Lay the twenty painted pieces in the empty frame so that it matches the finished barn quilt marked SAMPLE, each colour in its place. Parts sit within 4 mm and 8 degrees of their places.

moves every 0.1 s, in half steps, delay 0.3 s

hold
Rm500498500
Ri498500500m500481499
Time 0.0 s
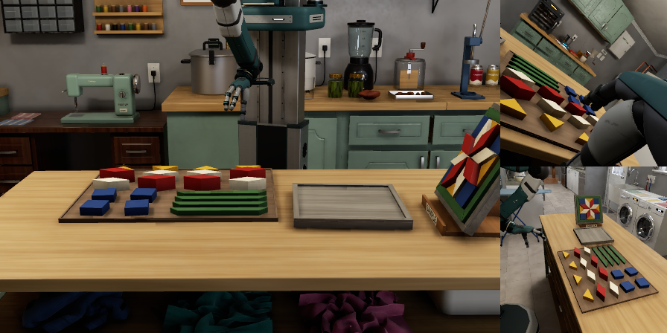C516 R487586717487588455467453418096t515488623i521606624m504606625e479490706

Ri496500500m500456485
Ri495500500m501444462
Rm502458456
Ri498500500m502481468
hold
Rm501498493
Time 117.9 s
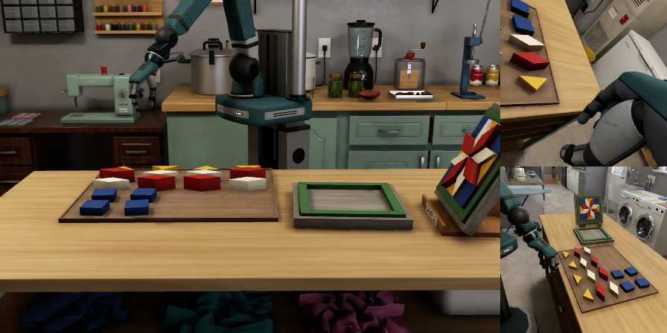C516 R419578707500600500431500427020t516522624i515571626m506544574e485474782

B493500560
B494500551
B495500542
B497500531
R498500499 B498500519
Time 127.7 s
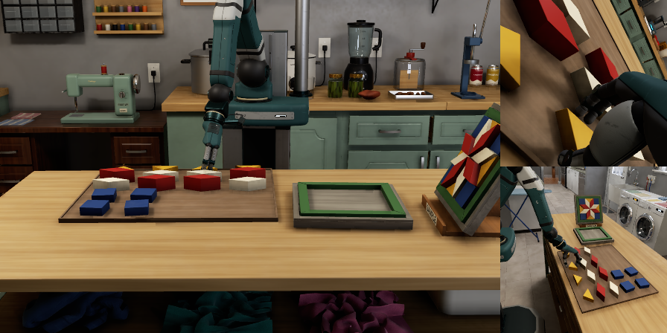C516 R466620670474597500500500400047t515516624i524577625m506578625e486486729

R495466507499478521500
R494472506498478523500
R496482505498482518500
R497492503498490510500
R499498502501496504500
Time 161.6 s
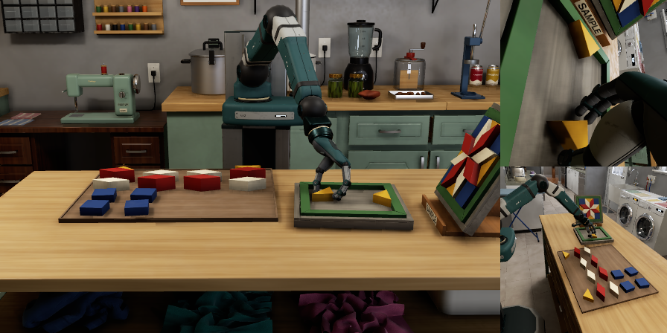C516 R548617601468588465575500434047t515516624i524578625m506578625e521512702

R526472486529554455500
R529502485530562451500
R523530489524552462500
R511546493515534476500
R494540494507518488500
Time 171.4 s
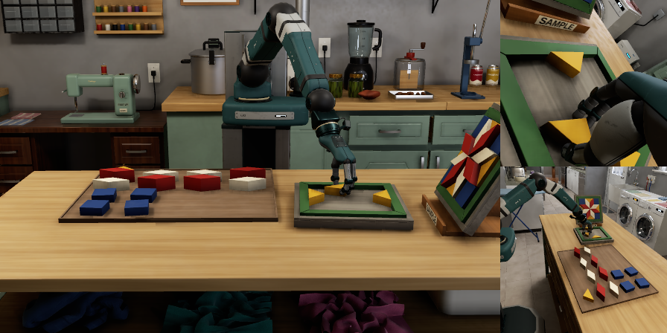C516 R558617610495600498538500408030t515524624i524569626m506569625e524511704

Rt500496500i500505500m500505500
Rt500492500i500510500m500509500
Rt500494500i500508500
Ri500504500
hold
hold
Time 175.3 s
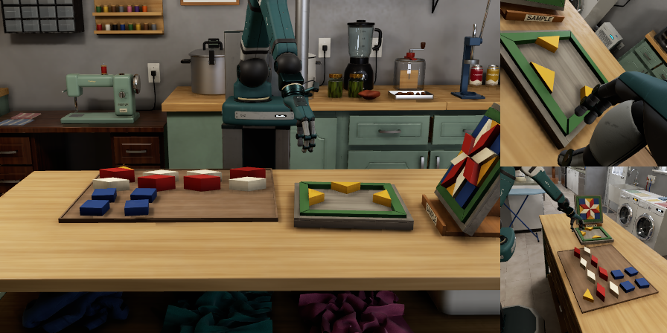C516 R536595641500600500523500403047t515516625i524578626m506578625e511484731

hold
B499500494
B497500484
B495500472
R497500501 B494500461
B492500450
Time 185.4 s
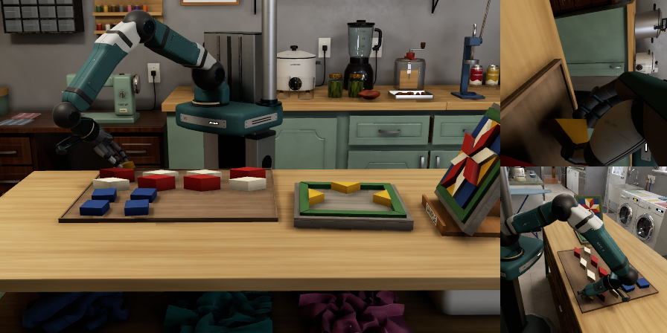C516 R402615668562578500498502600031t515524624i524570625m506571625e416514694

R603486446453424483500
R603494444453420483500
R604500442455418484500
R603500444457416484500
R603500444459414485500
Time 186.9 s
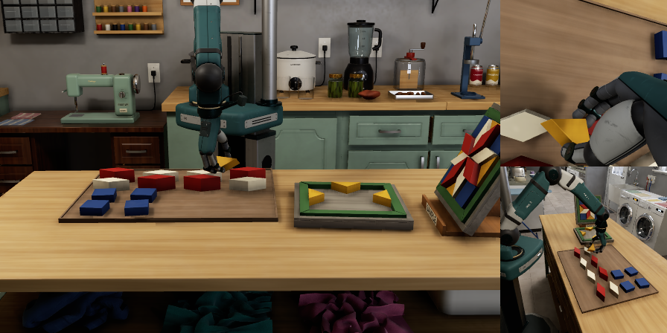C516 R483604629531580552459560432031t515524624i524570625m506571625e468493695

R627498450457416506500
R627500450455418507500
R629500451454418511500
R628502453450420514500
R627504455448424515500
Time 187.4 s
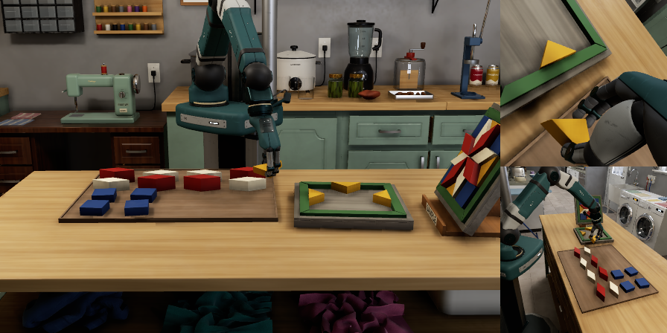C516 R517604612490596525535527410031t515524624i524570625m506571625e485498694

R623508455447430517500
R611518457450440516500
R597528463452450515500
R572540473464464512500
R547546483476478506500
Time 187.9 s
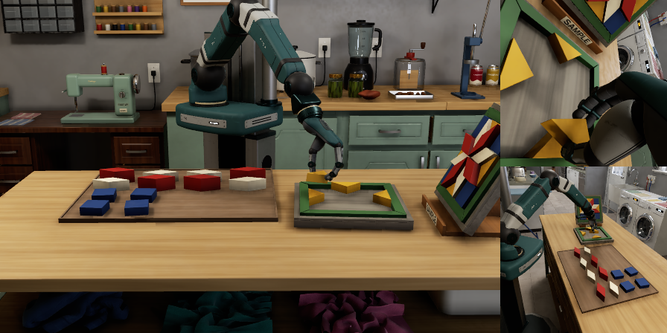C516 R550604598477592467586503449031t515524624i524570625m506571625e498509691

R522540491487490502500
R507526498496496501500
R502512501
hold
hold
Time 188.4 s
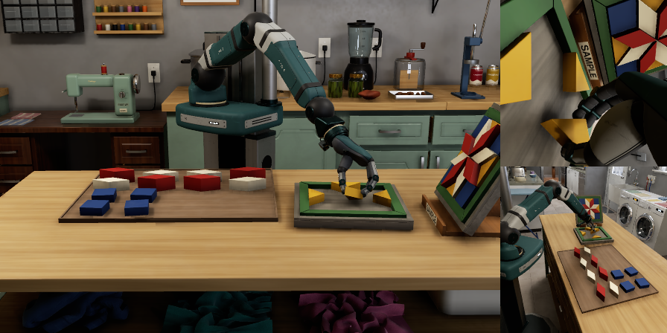C516 R564614591482579441596500471031t515524624i524570625m506571625e505519688

hold
R498504499
R496508499
R496508499
R497506501
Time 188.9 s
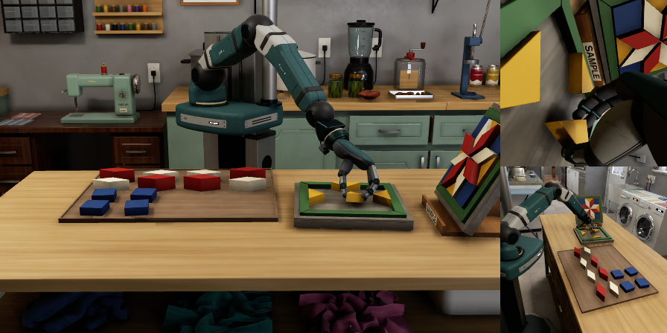C516 R564615591482579441596500471031t515524624i524569625m506571625e505520687

R497504501
hold
hold
Rt500502500
Rt500501500i500499500m500499500
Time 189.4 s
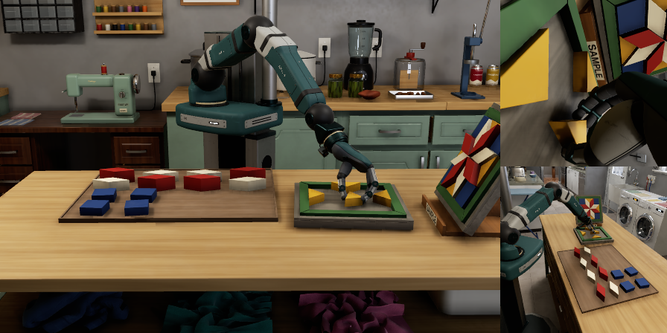C516 R564616591482579441596500471031t515524624i524569625m506572625e505520687

Rt500499500i500501500m500501500
Rt500497500i500504500m500504500
Rt500495500i500506500m500506500
Rt500492500i500508500m500507500
Rt500494500i500505500m500503500
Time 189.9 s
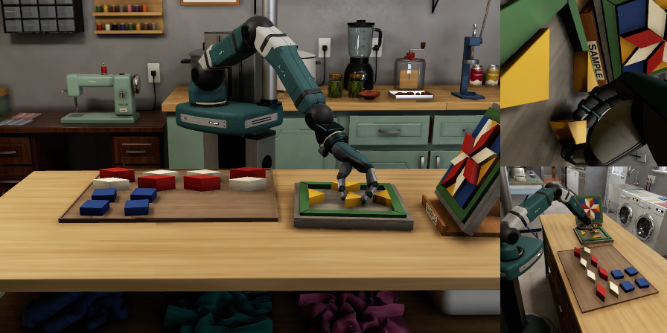C516 R564616591482579441596500471032t515524625i524570625m506572626e505520687

hold
Rt500499500i499500500
hold
hold
hold
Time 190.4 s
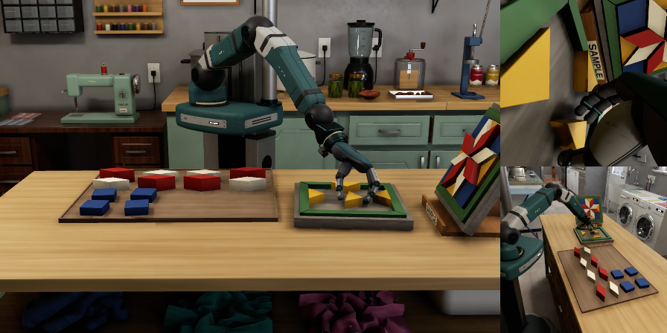C516 R563616591482579441596500471047t515516625i524578625m506578626e505520687

R500484500
R502468501498502495500
R508454507496512477500
R516448514494520457500
R524468522492526435500
R525496524491526424500
R517524517494518436500
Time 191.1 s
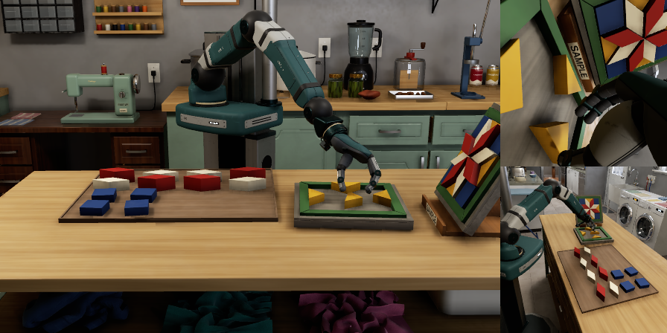C516 R566607593490580440592484463047t515516625i524578625m506578626e504514690

R505540508496510458500
R488534498497508478500
R470520489498506493500
R461508479500506500500
R461502473500508500500
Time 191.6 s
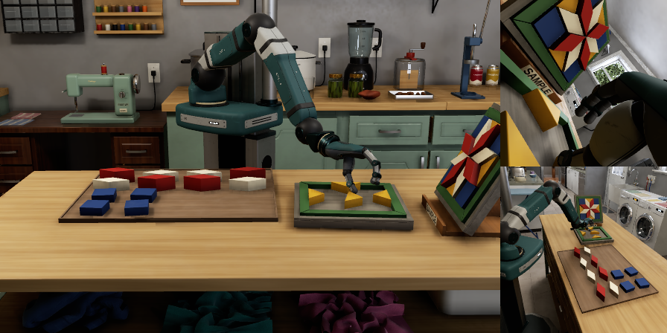C516 R570612596518575436567443452047t515516625i524578625m506578626e506520688

R463500467500508500500
R467500462500508500500
R475500457500506500500
R480498455500506500500
R487500453500504500500
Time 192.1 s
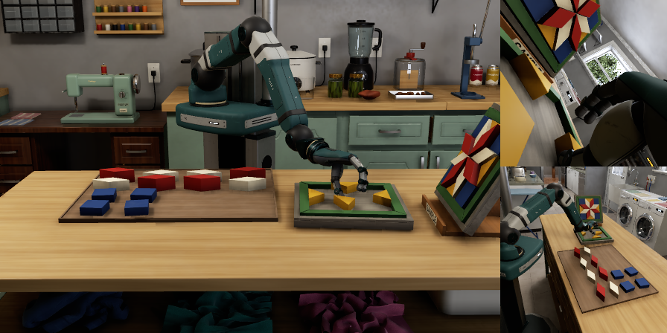C516 R560613588514575435563442448047t515516625i524578625m506578626e502522684

R493498455500504500500
R497500463
R500498470498502499500
R500500483
R501500492
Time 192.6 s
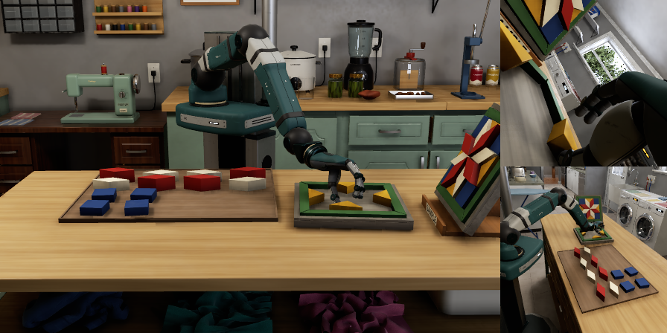C516 R557613576511575435561443445047t515516625i524578625m506578626e500527680

hold
hold
hold
R497494501
R495488502
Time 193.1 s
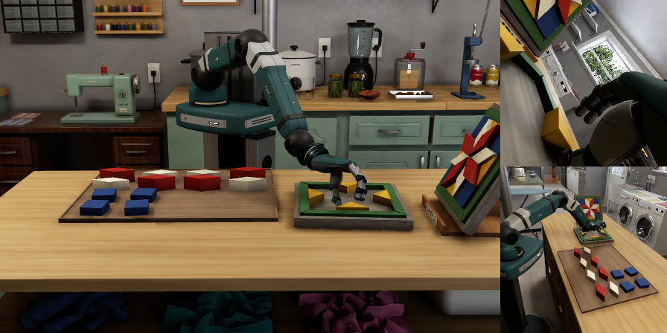C516 R557613574511574434560442445047t515516625i524578625m506578626e500530680

R482478504500502500500
R471472504500504500500
R467476503
R471486502502504501500
R483494500
hold
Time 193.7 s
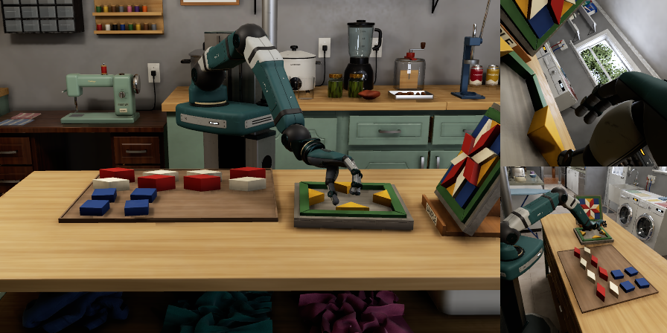C516 R554609574511574434560442444047t515516625i524578625m506578626e498525681

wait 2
Rt500499500i500502500m500499499
Rt500494501i498509502m499489495
Rt500484501i495518501m499474480
Rt500478499i494520499m500468462
Rt500479498i494518497m501478457
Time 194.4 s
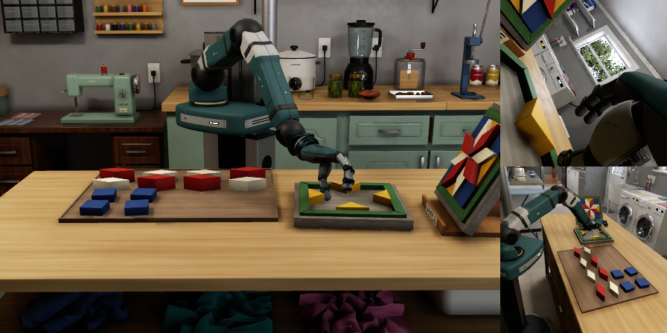C516 R550607574509575434559443443048t515515625i523579626m506577625e497522681

Rt500486497i496511497m501491470
Rm501498489
Rm500500496
Rm500500498
hold
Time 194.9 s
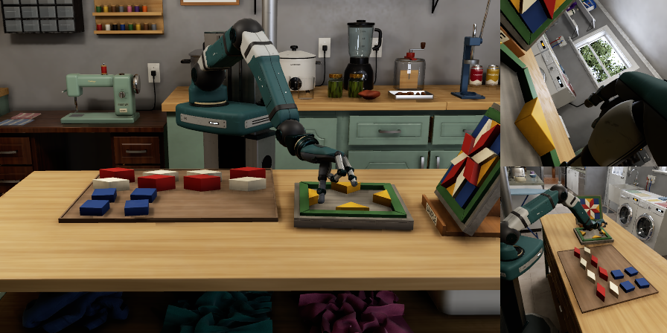C516 R550607574509575434559443443070t515489623i516604624m506544577e497522681

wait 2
R493492502t501504501i500497501
R484484503501502503500t501518502i500483502
R458480504505504504500t500508502i500492502
R429480508509508505500t500506501i500494501m500500497
R400486512512512507500t500504500i500497500m500500499
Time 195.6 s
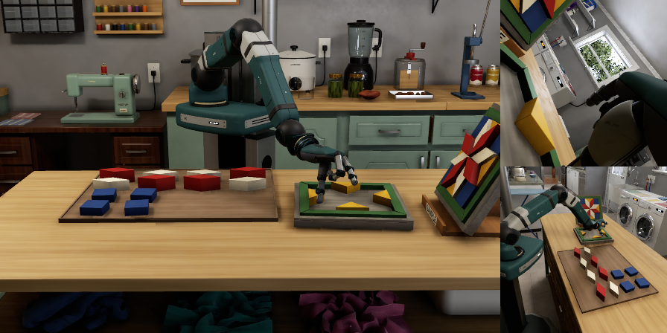C516 R549606574509575434559443443069t515490623i515604624m506544575e496520682

R380494514516516508500t500503500i500497500
R372496513518518509500t500503499i500498499m500500501
R370498512520518509500t500503499i500498499m500500501
R367498513518518509500t500504500i500497500
R366498513519520507500i500497500
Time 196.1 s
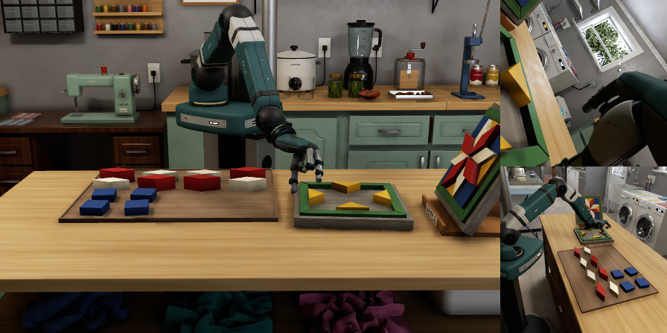C516 R528603577499581441556451433051t516502625i515592626m506544573e488511684

R366498511519520505500t500505500i500495500m500500498
R366498511519520505500t500503500i500497500m500500499
R366498513521520506500t499500500i499500500m500500501
R366498513521520506500t500498500i500502500
R364498512520520503500m500500501
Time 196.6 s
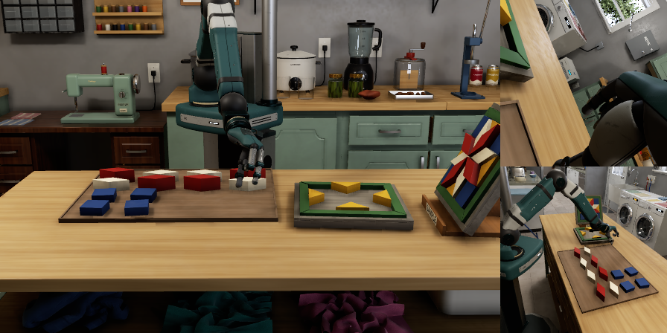C516 R493603581485589457545468417045t516506625i516588625m506544574e474502688

R364498512518522502500t500499500
R368504512518520502500
R373510511519520501500
R386522510517518500500
R405532510513514500500
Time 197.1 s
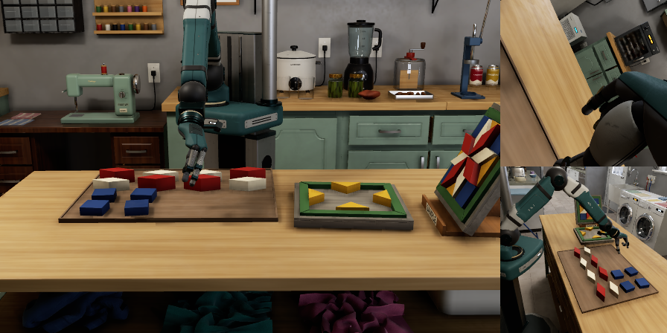C516 R458603585475594478529485405045t515506624i515588625m506544574e461498690

R433532508509510499500
R458522504506506500500
R478510503
hold
hold
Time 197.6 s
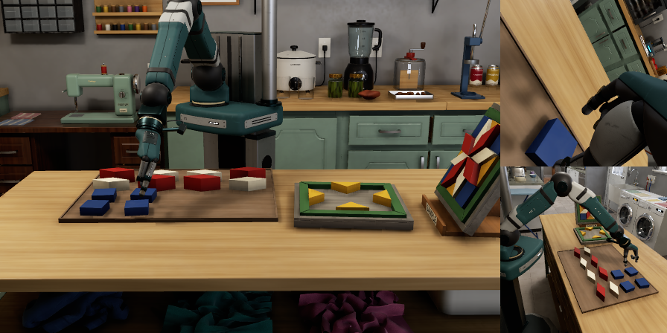C516 R431609588474596495515499401045t515506624i515588625m506544574e450503687

hold
R500512500
R499524502
R497532501
R498534499
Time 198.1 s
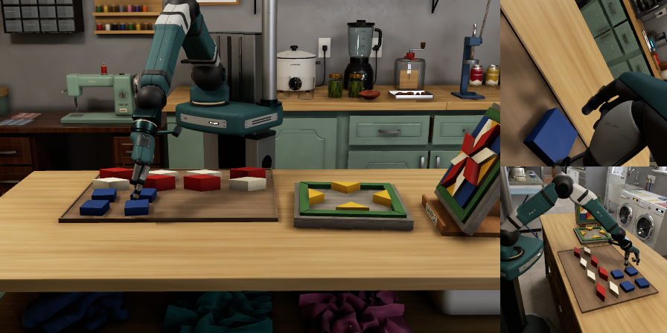C516 R429611588473596496514500401045t515506624i515588625m506544574e449504686

R500528500
R500516500
R500506500
R500502500
hold
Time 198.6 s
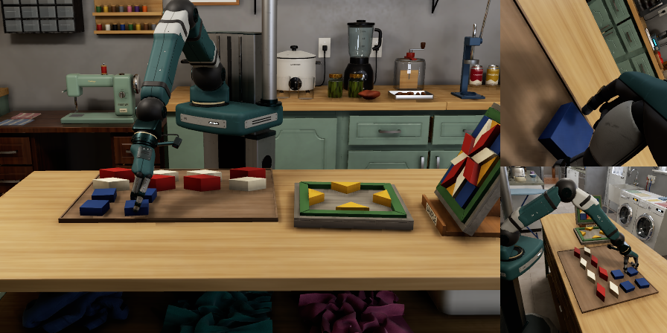C516 R428618588473596496514500401045t515506624i515588625m506544574e448508683

hold
Rt500504500i500495500
hold
Rt500504500i500495500
Rt500504500i500495500
Rt500504500i500495500
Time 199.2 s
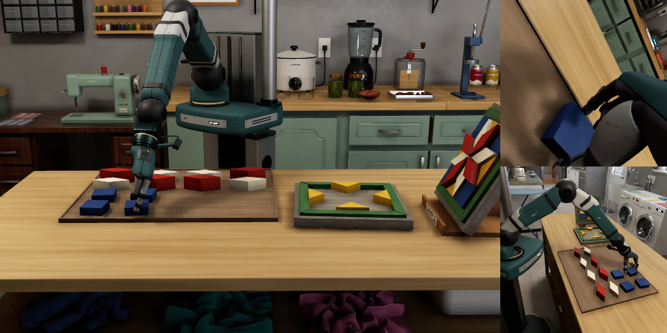C516 R428619588473596496514500401042t515507624i516586625m506544574e448508683

Rt500504500i500495500
Rt500499500i500499500
Rt500502500i500497500m500500498
Rm500500497
Rt500504500m500500497
Ri500497500m500500497
hold
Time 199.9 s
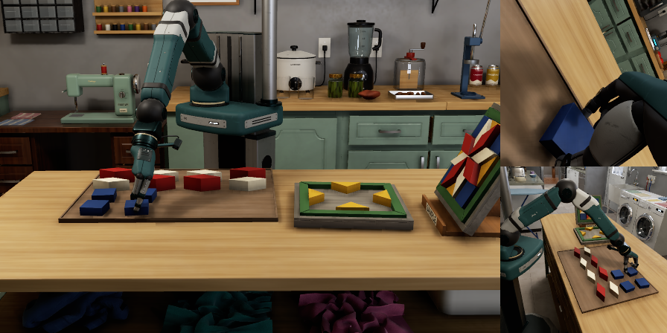C516 R428619588473596496514500401036t515510624i515580625m506544573e448508683

Rm500500498
R500500500499502497500
R498500499499512491500
R496498501500522483500
R494498500498540470500
R492498499496556458500
R491500501489566454500
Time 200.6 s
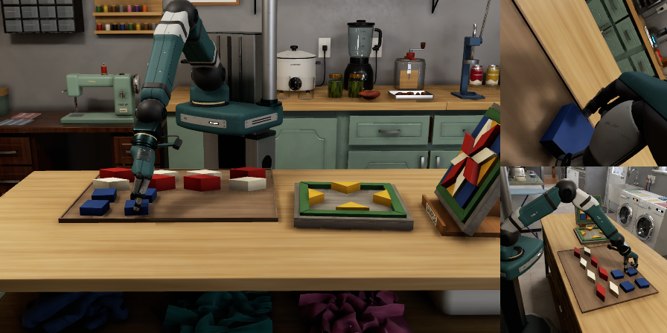C516 R428619588476597497510499401036t515511624i515580626m506544569e448508683

R492500505484568451500
R491500507477568451500
R490504509470566453500
R494506511463560455500
R496504511459552460500
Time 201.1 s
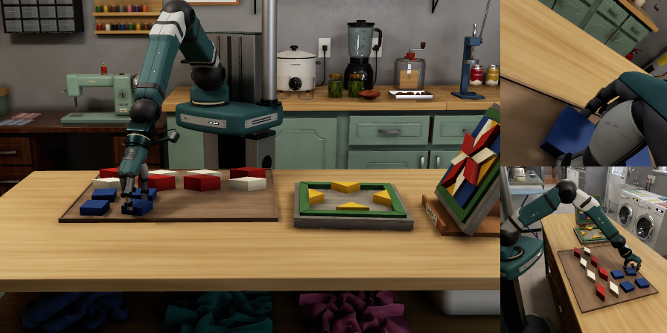C516 R428618589516598490453499412036t515511624i515580626m506544569e445508684

R497504508465536468500
R498504506476522478500
R499500502
R500496500500500500500
R501482498508492507500
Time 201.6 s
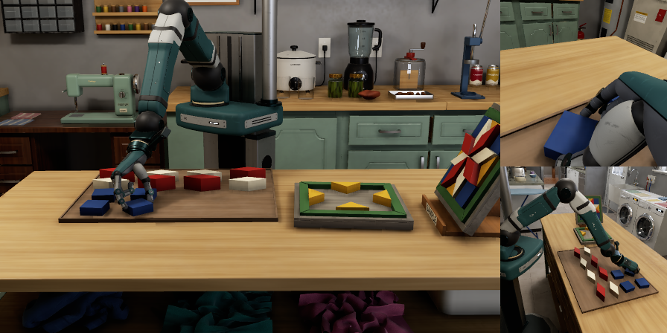C516 R428619589535580451419499441036t515511625i515580626m506544569e444508684

R503468497514488509500
R520454497512488509500
R544448495507486505500
R582454491503484503500
R610468489502480501500
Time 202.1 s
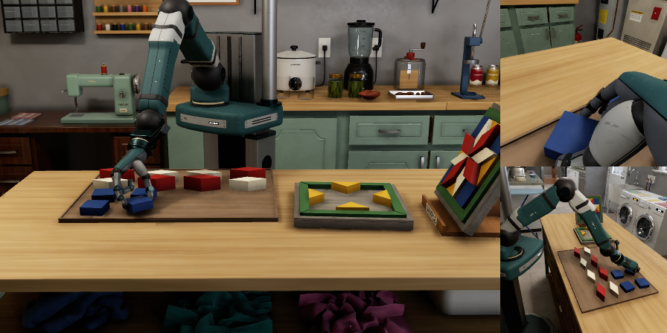C516 R428614589535581453420500440036t515511625i515580626m506544569e446504687

R628484487500478500500
R637494486500476500500
R640498485500476500500
R641500487500476500500
R643500488500476500500
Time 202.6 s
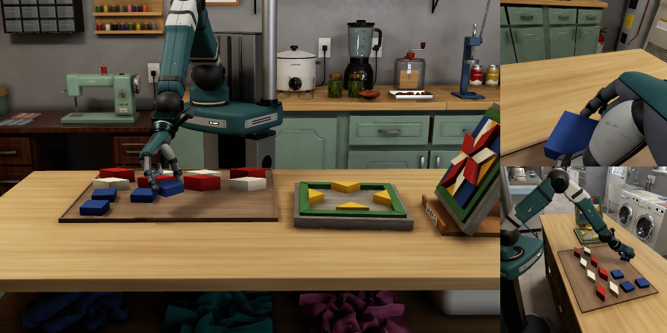C516 R451606587540583461431500428036t515511625i515580626m506544569e455499690

R641500487500476500500
R641500487501478498500
R643498486501478498500
R641500487500478500500
R641498487498478499500
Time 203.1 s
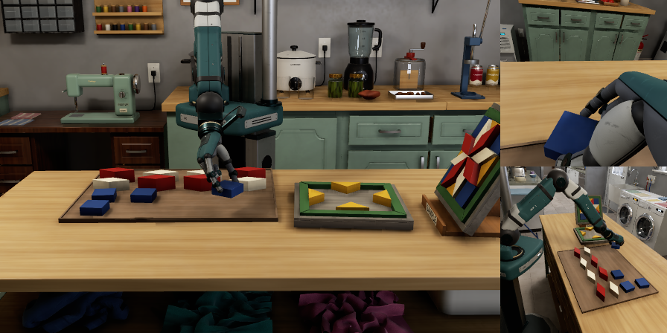C516 R492606584548583473451500413036t515511625i515580626m506544569e472502687

R641498487498480499500
R640500489500480500500
R640500489500480500500
R639500487498482499500
R636498488499482497500
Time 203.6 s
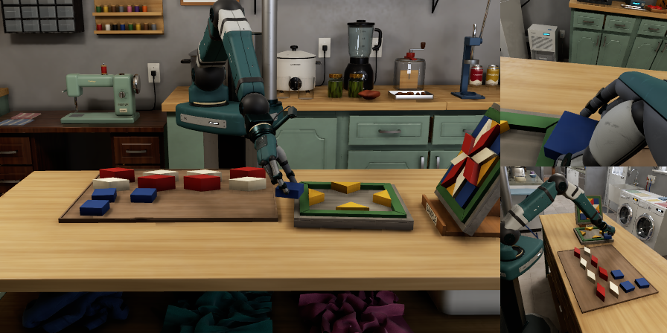C516 R529606581553583483469500405036t515511625i515580626m506544569e487511684

R629500490499484497500
R612504492498486499500
R586510491500490500500
R553512494501494498500
R524512498
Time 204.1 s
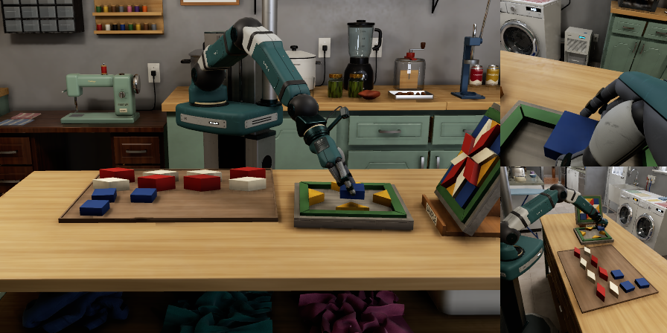C516 R566606578555583492486500401036t515511625i515580626m506544569e501527681

R508506501
R502502501498500499500t501504500
hold
hold
R498500499
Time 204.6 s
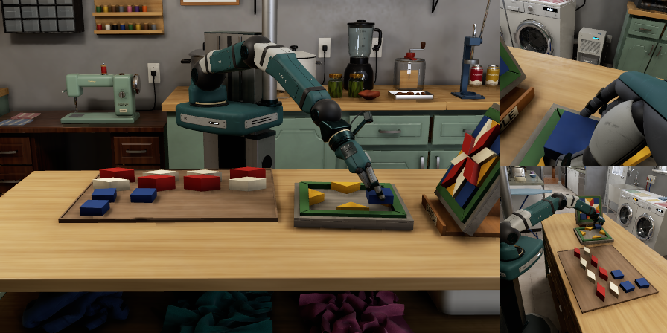C516 R576608578556583495490501401036t515511625i515580626m506544569e505534680

hold
hold
R498500499498500499500
R499502497
R501508498
R500516500
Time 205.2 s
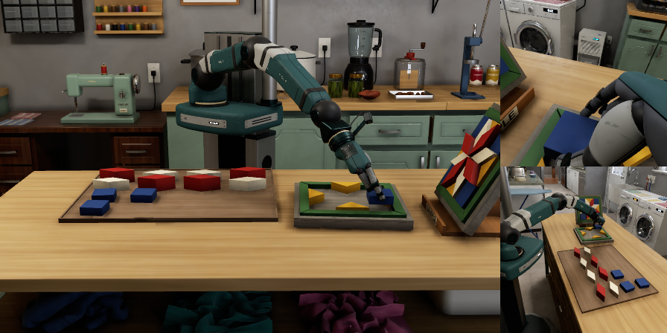C516 R576609577556583494490500401036t515511625i515580626m506544569e504534680

R499522502
R500522500
R501518496
R504510495
R504504495
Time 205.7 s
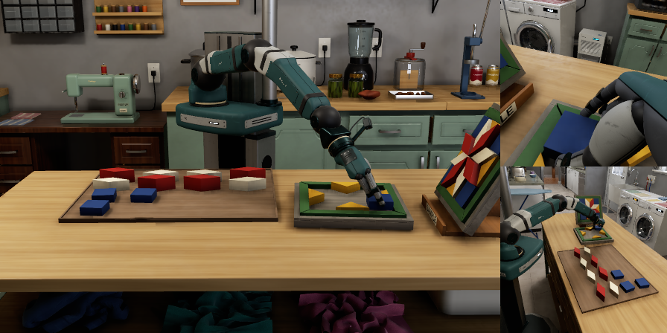C516 R576613577556583494490499401036t515511625i515580626m506544569e505537679

hold
hold
R500500500
hold
hold
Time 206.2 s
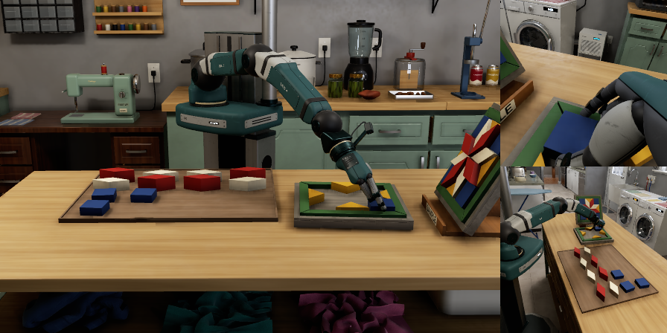C516 R577615576556583494490499401036t515511625i515580626m506544569e505540679

R500502500t500502500i500498500
Rt500501500i499500500
Rt500498500i500502500
R500500500t500496500i500505500
R500494500t500494500i500509500m500500501
R500486500i500509500m500500503
R501478503t500498500i500505500m500500504
R501476503i500501500
R500478500t500501500i500499500m500500502
R500484500
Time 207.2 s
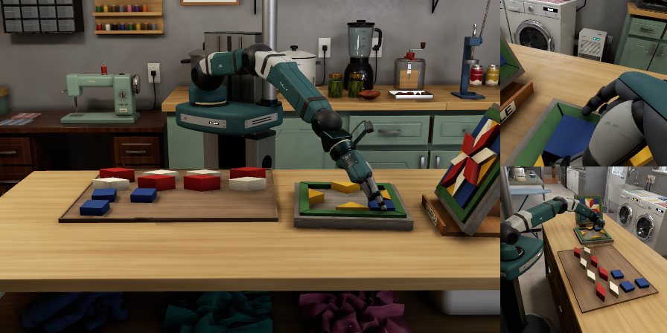C516 R577613576556583494490499401045t515506625i515588626m506544570e505539679

R500492500i500499500m500500501
hold
hold
hold
R482498502499500504500
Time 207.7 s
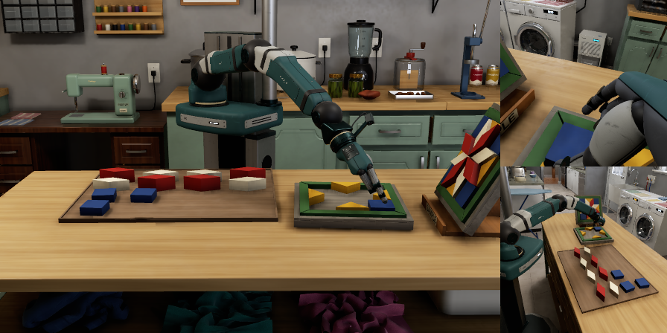C516 R577609576556583494490499401045t515506625i515588626m506544574e505537680

R458498504498498506500
R425496507497498509500
R398498510496498516500
R381498510496498518500
R373498511496500518500
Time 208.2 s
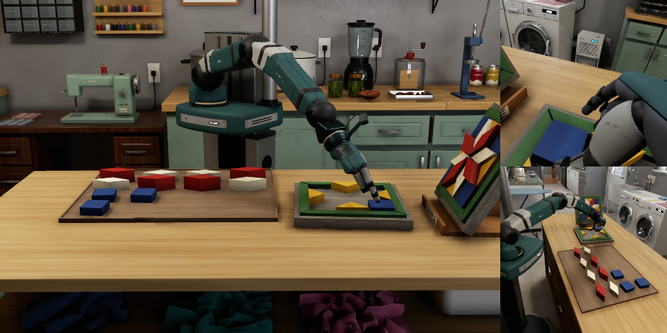C516 R568609577552585493491497400045t515506625i515588626m506544574e501530680

R371498510498500518500
R371498510499500521500
R371500510499500521500
R369500510499500519500
R369500510501502520500
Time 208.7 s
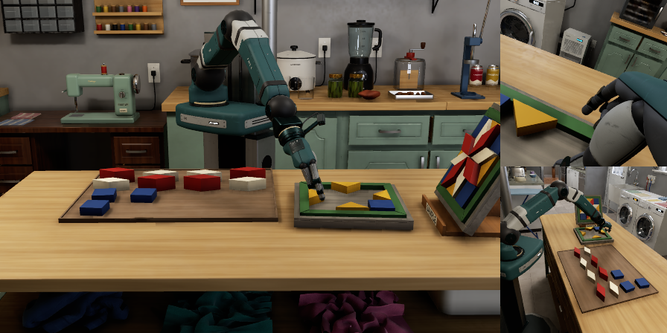C516 R534608579538592489492492401045t515506625i515588626m506544574e488514682

R369498510501502520500
R367498509501502520500
R367498509501502520500
R369500510501502520500
R367500509504502518500
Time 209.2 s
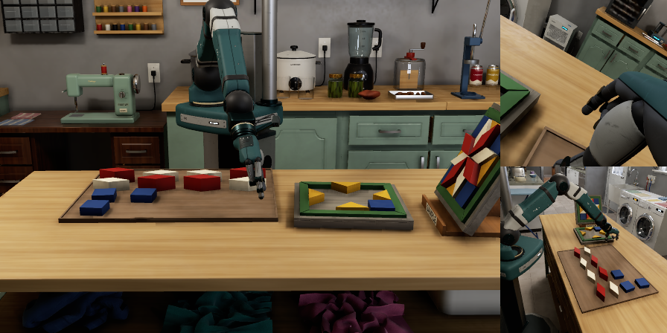C516 R502609582522597488492490401045t515506625i515588626m506544574e477507684

R367500509504502518500
R367498509504502518500
R367498509505504517500
R367500509506504517500
R365500508506502517500
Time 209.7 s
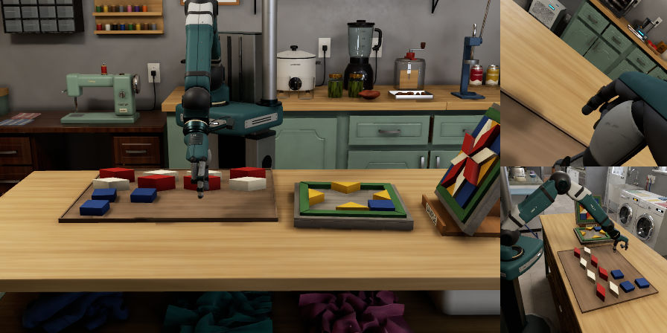C516 R463609584504599490492491401045t515506625i515588626m506544574e461502686

R367500509506502517500
R369500510507502515500
R371502510507502515500
R380504509508500514500
R395506509507500511500
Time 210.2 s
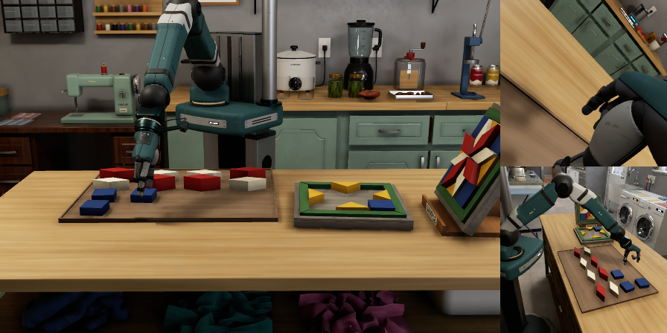C516 R431608586490599496491495401045t515506625i515588626m506544574e450503686

R423506508504500508500
R452504504502500505500
R475502504
R491500501
hold
